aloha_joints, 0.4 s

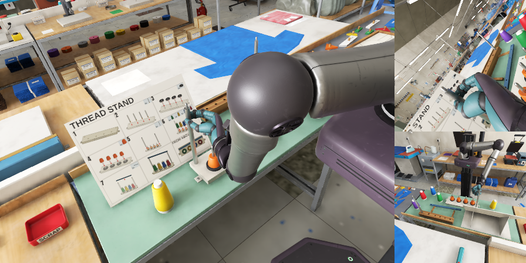R joints -85 80 -27 107 78 -65 101, 474 307 222, 82 57 0, 57 -82 0, 9, tips 15 36 123, 24 60 125, 8 60 126, -10 42 57, -22 42 51. Torso joints 845. Base. Camera -110 528 690, 71 -29 -64, -46 -88 -11
[-1.480, 1.405, -0.473, 1.863, 1.367, -1.133, 1.756, 0.10, 0.015, 0.036, 0.123, 0.024, 0.060, 0.125, 0.008, 0.060, 0.126, -0.010, 0.042, 0.057, -0.022, 0.042, 0.051, 0.845, 0.000, 0.000, 0.000]

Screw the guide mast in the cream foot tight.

[-1.396, 1.372, -0.349, 1.571, 1.866, -1.297, 1.281, 0.00, 0.018, 0.063, 0.111, 0.021, 0.044, 0.119, 0.005, 0.041, 0.116, -0.010, 0.043, 0.056, -0.022, 0.042, 0.051, 0.844, 0.000, 0.000, 0.000]
